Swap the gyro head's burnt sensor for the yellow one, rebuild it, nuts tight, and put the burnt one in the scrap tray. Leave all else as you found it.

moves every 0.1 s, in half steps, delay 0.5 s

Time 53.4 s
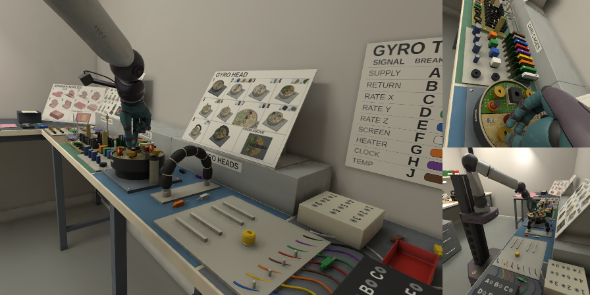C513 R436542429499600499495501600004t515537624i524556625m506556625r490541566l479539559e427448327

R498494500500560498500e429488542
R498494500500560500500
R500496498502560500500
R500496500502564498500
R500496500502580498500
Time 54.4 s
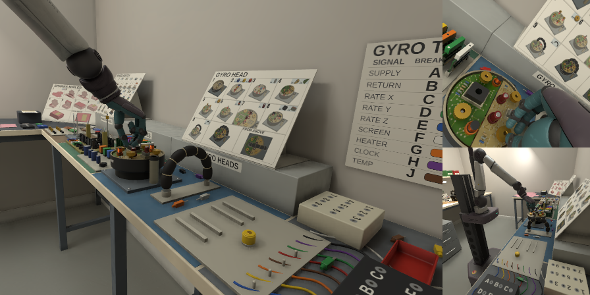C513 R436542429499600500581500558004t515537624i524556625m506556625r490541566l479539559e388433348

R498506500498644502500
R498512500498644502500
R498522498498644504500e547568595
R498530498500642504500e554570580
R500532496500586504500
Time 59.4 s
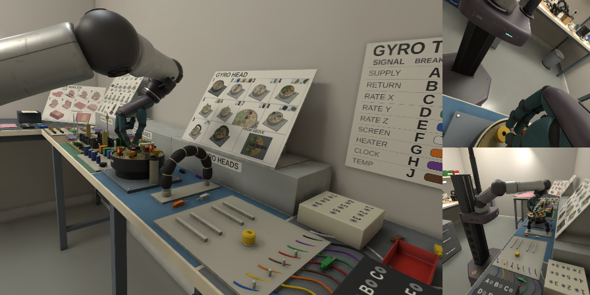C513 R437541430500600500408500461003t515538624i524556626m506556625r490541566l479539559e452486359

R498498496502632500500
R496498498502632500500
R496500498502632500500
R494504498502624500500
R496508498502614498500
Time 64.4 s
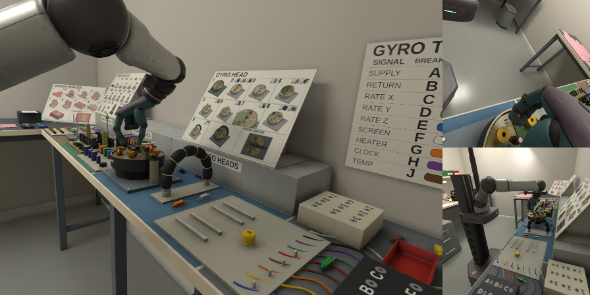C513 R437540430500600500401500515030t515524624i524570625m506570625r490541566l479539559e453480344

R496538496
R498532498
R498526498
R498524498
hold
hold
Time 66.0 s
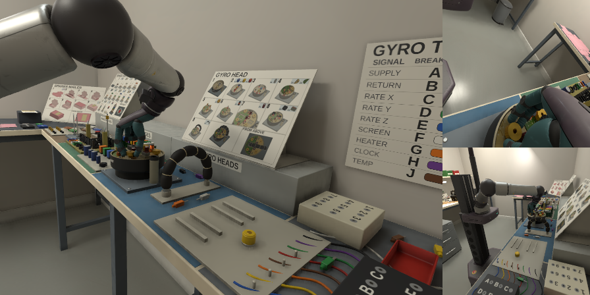C513 R436549430500600500401500517021t515529624i524564625m506565625r490541566l479539559e455484342

Rt502518494i498492497m500492496
Rr500500497l500500497
Rt501517495i498490497m500491496r500500497l501500498
Rl501501498
Rr500500497l500501498
hold
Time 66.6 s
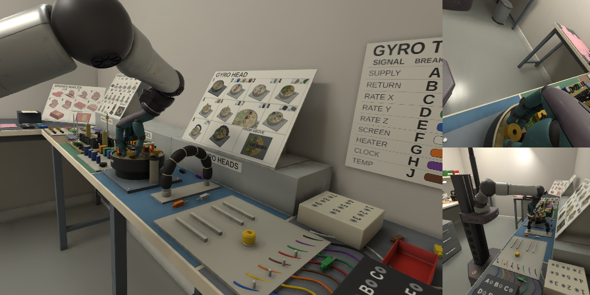C513 R436549430500600500401500517017t515529624i524561626m506561625r490541564l479539558e455484342

Rr500501497l500500498
hold
R498492498l500501498
R498486498r499501498
R500480500
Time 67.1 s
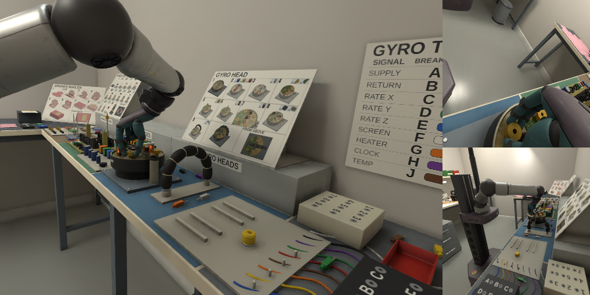C513 R436549430500600500401500517016t515530624i524561626m506561625r490541560l479540554e455484342

R500476498
R502462496500504500500
R506450486500512500500
R525446457500546500500
R546450427500584500500
R563456400500616500500
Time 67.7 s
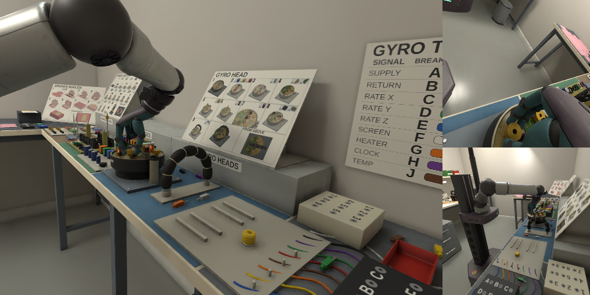C513 R436547430500600500401500517016t515530624i524561626m506561625r490542556l478541551e455483342

R569460388502628500500e403412323
R571464386502630500500
R571472386500622500500
R569508392500584502500
R565552396500542502500
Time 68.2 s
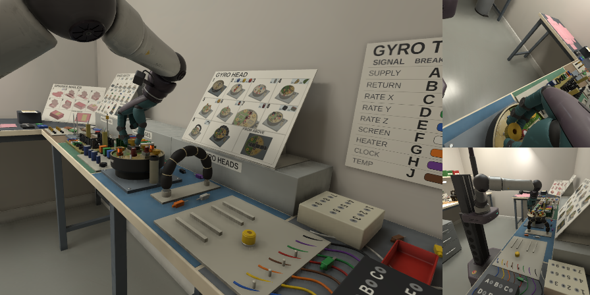C513 R440538424500600500408501539016t515530624i524561626m506561625r490542556l478541551e451475331

R561596406
R554620416
R542628433
R529622449
R517604471
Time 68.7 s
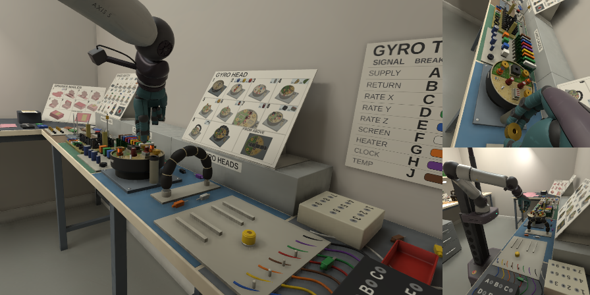C513 R456532400500600500474500596016t515530624i524560626m506561625r490542556l478541551e426456299

R506584488
R500556496
R498532500500500498500t501513497i499493498m500494498r500501500
R498514500t500504499i500498499m500498499
Rt500499500i500501500m500501500r500499500
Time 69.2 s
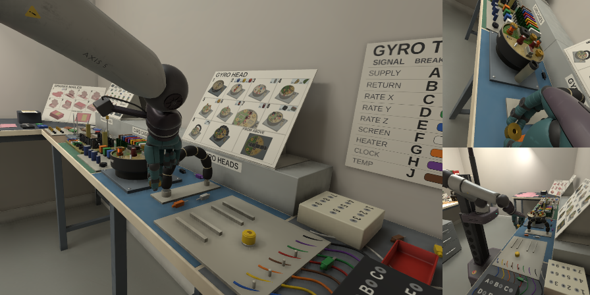C513 R467556383499600500479499598016t515530624i524560626m506561625r490542556l478541551e432469289

Rt500497500i500504500m500503500r500499500
Rt500496500i499506500m500505500
Rt500494500i499510500m500508500r500500503l500499501
Rt501497500i500506500r500499504l500498505
Rm500503500r500499507l500499504
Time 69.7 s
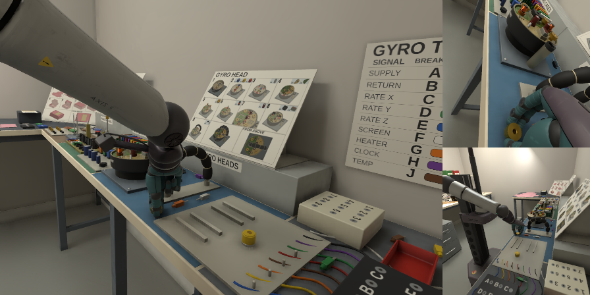C513 R468568381500600500479500598017t515529624i524560626m506561625r490543556l478541551e436475289

hold
Rr500500504l501500502
hold
Rr500500502l500500502
Rl500500502
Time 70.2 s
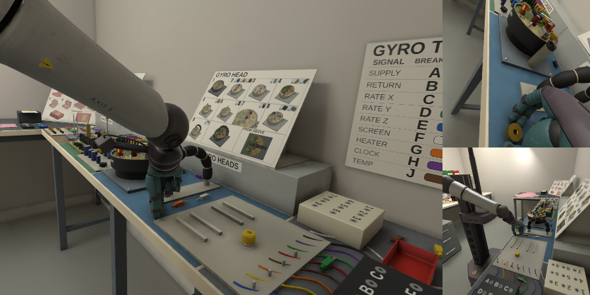C513 R468569381500600500479500598030t515524624i523570626m506569625r490541559l478540553e436475289

hold
R498492500t500498501
R498464500l500500501
R498428502500504500500t500504500i500494500m500495500
R494390512500520500500t500507500
R491366526500540500500i500494500m500495500l501499500e423404518
R485354544500558500500t500505500i500494500m500495500
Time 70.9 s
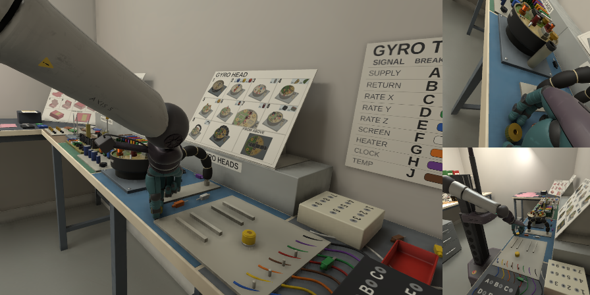C513 R468569381500600500479500598031t515524624i524570626m506570625r490540566l478540559e436475289

R482360557500570500500t500505500i500494500m500495500
R480396563500584500500t500505500i500494500m500495500
R482436561500594500500t500506500m500495500e370380630
R484470555500592500500t500505498i499496499m500498499e378404644
R487486546500580500500t501516495i498492497m500493497r500500498l500501498e398434633
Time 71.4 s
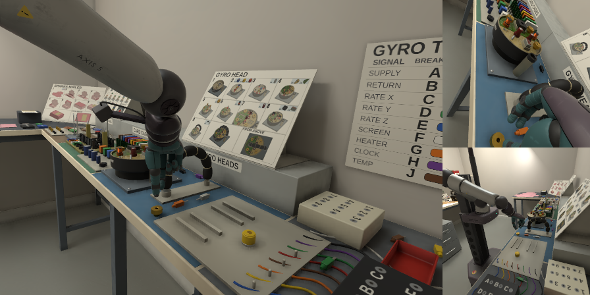C513 R468552383500600500489500599021t515529625i524564626m506565625r490540566l478539559e428464290

R489494538500568498500t500505498i499497499m500498499r500500499l500501500e421460610
R491496536500560498500t501510497i499495499m500495499r500500498l500501498e441476588
R491496536502558498500t501508497i499496498m500497499r500500497l500500497e460486571
R489496536502560500500t501506498i500496498l501500497e476492557
R489496536502562500500t500493503i501503501m500503502r500500502l500499503
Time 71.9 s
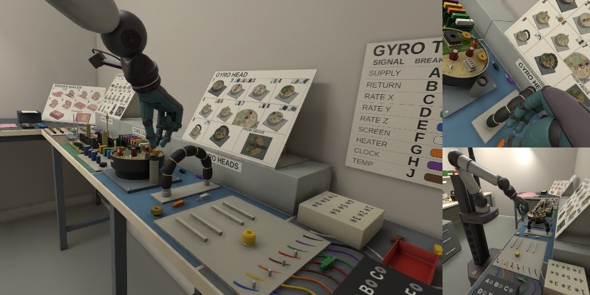C513 R464532395499600499548501587006t515536624i524556626m506558625r490540566l479539559e402438312

R491496538500562498500r500500502l500499503
R491496540500562498500i500503501r500500502
R489498548500574498500r500500502l500500501
R486498558502592498500t500499500
R482504571500610498500
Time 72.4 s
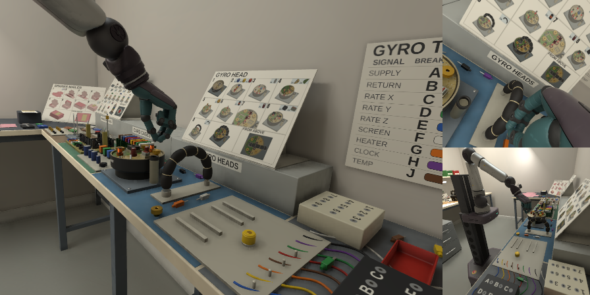C513 R462531404499600500583501556000t515544622i523553624m506553623r490540562l479540556e390432332

R478510579500622498500
R476516583500628500500
R474520585500630500500
R474522583500630502500
R474524583498630502500
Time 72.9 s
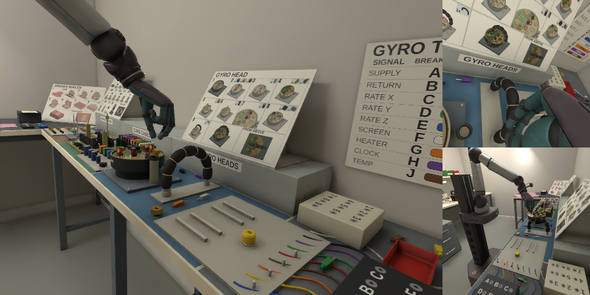C513 R460531414499600500600501506004t515537625i523556625m506556625r490540566l478539559e396434342

R476526575498620502500
R480534561500598502500e511602608
R487534540502568502500e498574574
R493522520502536502500e493542542
hold
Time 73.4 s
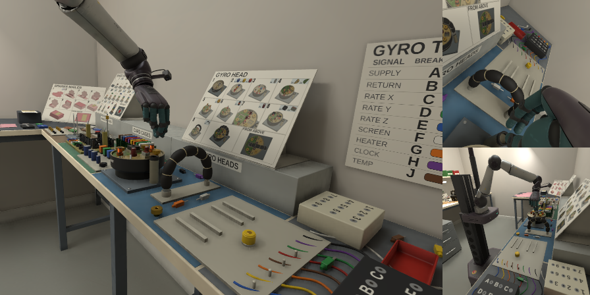C513 R456534432501600501563500423004t515537625i523556625m506556625r490540566l478539560e413449372

hold
hold
hold
hold
R502526498e494508510
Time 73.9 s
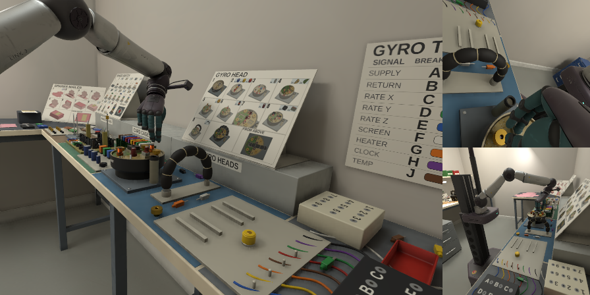C513 R452540444501600500501499400004t515537625i523556625m506556625r490540566l478539560e415468393

R502548498500492500500e490510514
R502556498500452500500
R498540498502408500500
R498522498502376502500
R496522500500364502500i501502501m500502501
R496520500498360502500e474424427
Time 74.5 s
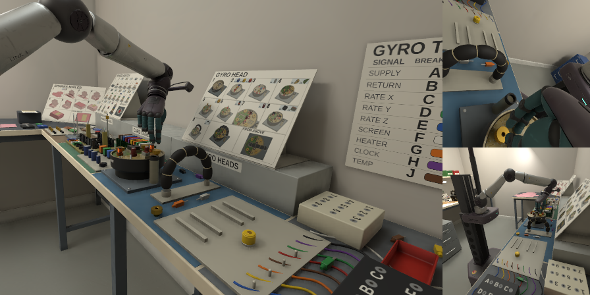C513 R452543444500600500500500400004t515537625i523556625m506556625r490540566l478539560e415469394

R494520498500358500500i501504502m500504502e483426414
R496520498500358500500t500501499i502505502
R496520496498360502500t500502499m501505502
R496518494498360502500i502507502
R496516492498362502500i502508503m501506503
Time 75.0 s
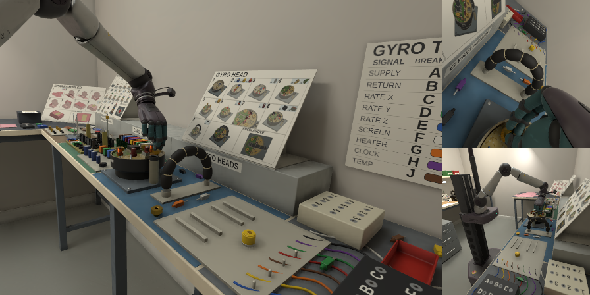C513 R453547444500600500567500426002t515536625i523553624m506554624r490540566l478539560e408458389

R496516492498374500500t501503499i502509503e534482419
R498516492498388500500i502509503m500506503e558500424
R500516492498398500500t500503500m500506503e590520421
R502518492498402502500t500502500i502508503m500506503e623546408
R502518494500404502500i502508503e655580395
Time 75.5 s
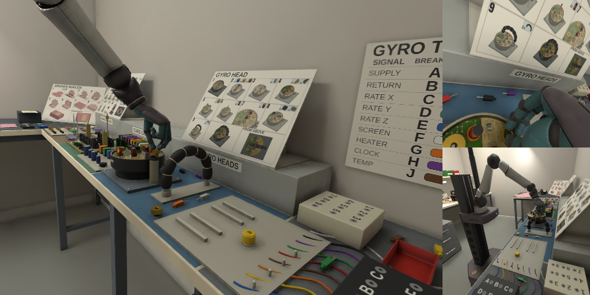C513 R452547444500600501598500521003t515536624i523553624m506554624r490540566l478539560e405444369

R504518494500402502500i502509503e675622389
R504518494498396502500e679664397
R506516494498388502500
R506516496498378502500t500501500i502510503
R506516496500370502500
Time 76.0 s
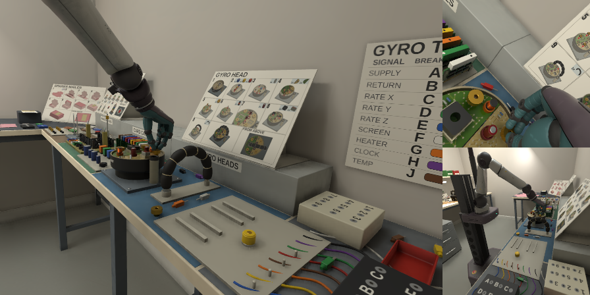C513 R452546444501600500551500586002t515538624i523555625m506556625r490540566l478539560e417443351

R504516498500362502500t500499500
R502516498498360502500e533622603
R500516498498358500500i502507502e510592634
R500516498498358500500t500499500
R500516498498358500500i502506502m500502501
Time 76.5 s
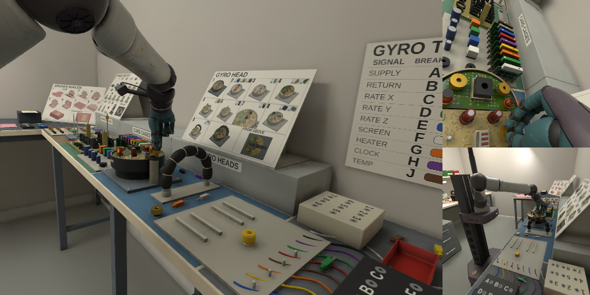C513 R452546444501600500472500596003t515539624i524556626m506557626r490540566l478539560e451475332

R500516498496362498500
R500492498496398498500i502506501e447476614
R500464498496444498500i502506501m501501500e456454565
R500456496m501500500
R500462494i499497499m500498499
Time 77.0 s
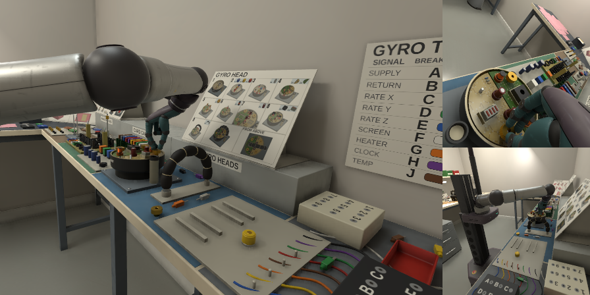C513 R453546444500600502403499524005t515538624i524558626m506559626r490540566l478539560e458500352

Ri498494498m499497499
R500496498
hold
R498500498500502500500i500499500
R498504498502536500500
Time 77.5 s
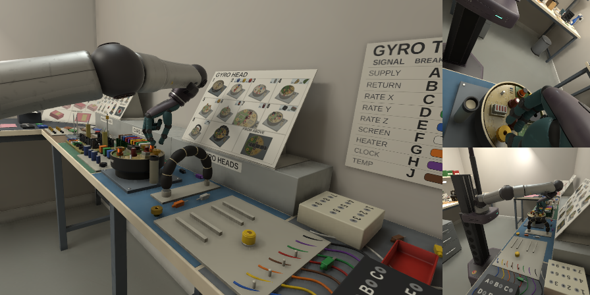C513 R453541444499600500405500469008t515537624i526563627m507559626r490540566l478539560e450495374

R498510496502582498500
R500510494500620498500
R500504492500636500500e534462353
R498500494502640502500e516446353
R496498496504640502500
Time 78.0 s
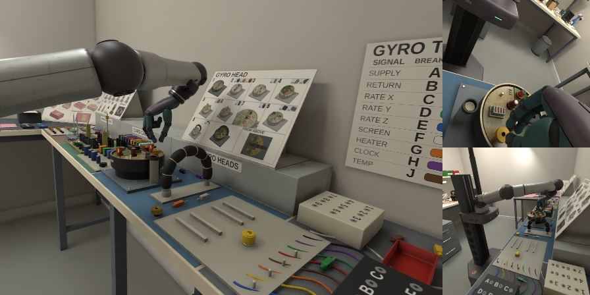C513 R453540444500600500405500470004t515537624i524557625m506557626r490540566l478539560e449494374

R496498496504640500500
R494498496504640500500
R494500498502638500500
R494502498502636500500
R496500498502622500500
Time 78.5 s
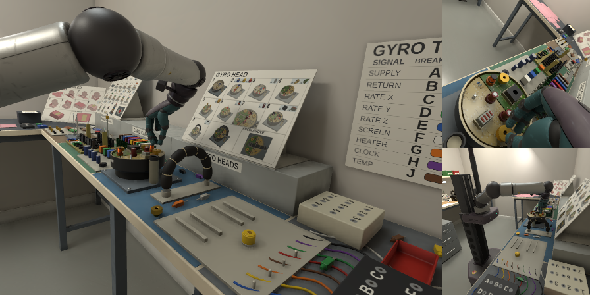C513 R453542444501600499417501555004t515537624i524556625m506557626r490540566l478539560e455488350

R498496498504606498500
R500494498504594498500e350412584
R500492500504588496500e366440582
R500492500502584498500e382462577
R500492500502582498500e398478573
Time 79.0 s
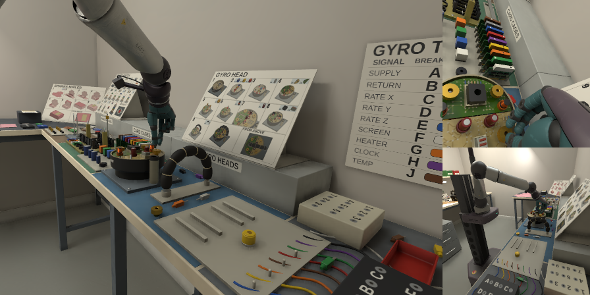C513 R452543444499600498504502600004t515537624i524556625m506557626r490540566l478539560e439459336

R500492500502586498500e418492568
R500492502500602496500e436506572
R500494502500620496500e450520585
R500496502500634498500
R500496502500638498500
